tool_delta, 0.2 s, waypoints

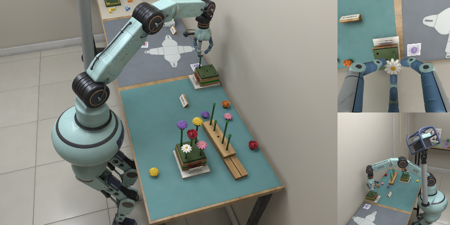R 168 908 1323, -1 100 -1, 35 1 94, 37, tips 0 -28 146, 22 13 146, -23 13 146. Base. Camera 1944, 0 72 69, 100 1 0

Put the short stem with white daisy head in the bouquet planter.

R500500509500500500485t500512496i486493494m514492494 B500500500
